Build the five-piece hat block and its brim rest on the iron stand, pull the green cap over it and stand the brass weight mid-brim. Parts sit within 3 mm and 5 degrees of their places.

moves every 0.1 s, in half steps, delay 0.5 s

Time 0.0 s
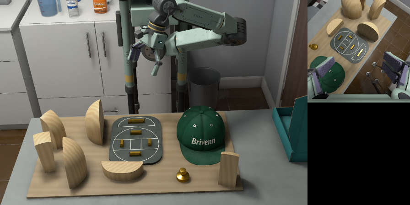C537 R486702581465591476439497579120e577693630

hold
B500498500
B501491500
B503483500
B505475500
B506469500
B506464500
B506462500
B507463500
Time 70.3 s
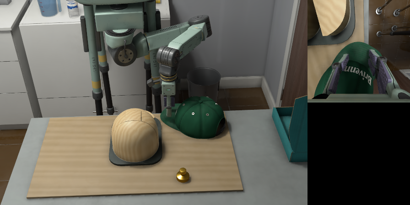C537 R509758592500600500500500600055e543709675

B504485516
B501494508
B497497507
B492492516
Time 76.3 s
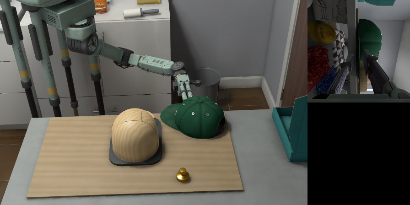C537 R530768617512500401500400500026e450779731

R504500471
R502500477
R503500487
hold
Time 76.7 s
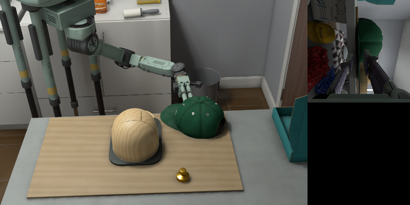C537 R531768613511500401500400500026e453779729

R500500500
R500500500500500500474
R500500500
hold
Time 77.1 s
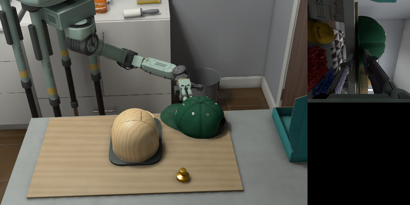C537 R531768608511500401500400500026e456779727

hold
hold
hold
hold
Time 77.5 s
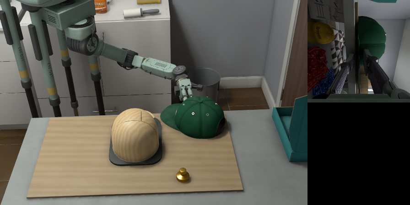C537 R532768608511500401500400500023e456779727

hold
hold
hold
R500480500
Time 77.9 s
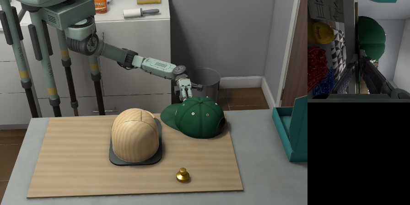C537 R531768608511500401500400500003e456778727

R499458498
R496428497500502500500
R492406493500506500500
R485390483500514500500
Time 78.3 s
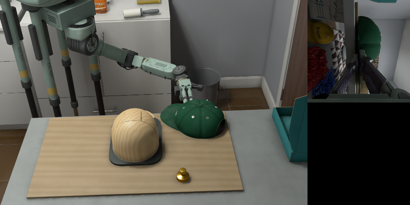C537 R531768608511500401500400500002e456778727

R472390469498522501500
R460396455498532501500
R451414446497538499500
R447434442497542499500
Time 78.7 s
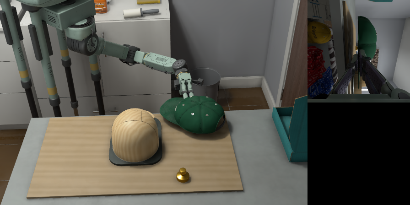C537 R531757607510500401500400500001e459773729

R445450438498544501500
R445464438498544501500
R446476440498544501500
R443486439498544501500
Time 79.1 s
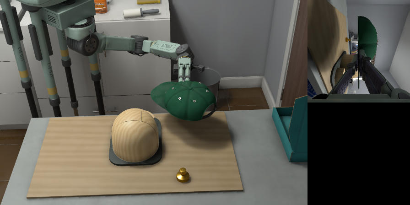C537 R523732598487501401500400499001e476757726

R446500440500542500500
R450520444500540500500
R456540452498534501500
R466560463498526501500
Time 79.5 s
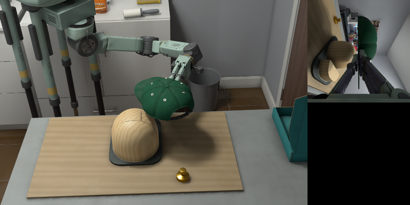C537 R512724587458501409500400499001e486753715

R477570476500518500500
R486576485500510500500
R494574492500504500500
R496562497500502500500
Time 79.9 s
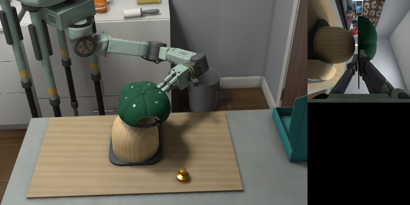C537 R501726574432501427499400499001e495750695

R499542498
R500522500
hold
hold
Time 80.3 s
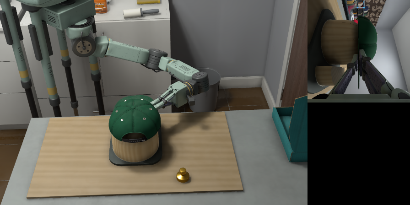C537 R496741569424500435500400500001e496756685

hold
hold
hold
R500504500500502500500
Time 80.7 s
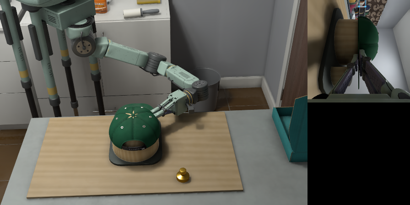C537 R496749569423500436500400500002e494760684

R500508500
R500512500
R500512500
R500512500
R500512500
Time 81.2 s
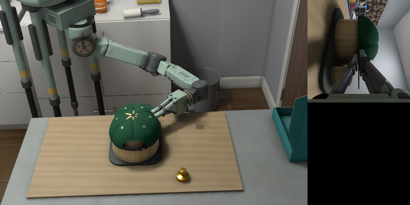C537 R496749569423501436499400500002e494760684

R500512500
R501512502500500500500
R501512502
R500512500
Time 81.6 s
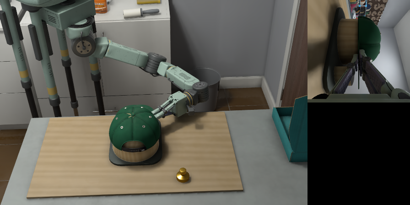C537 R496751569423501436499400500002e494761683

R500508500
R500504500500500500510
hold
hold
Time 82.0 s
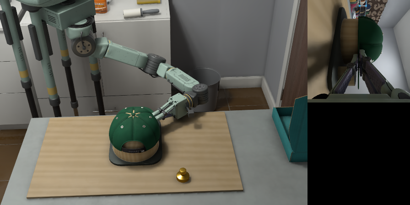C537 R496754569423500437500400500002e493762683

hold
hold
hold
R515500513
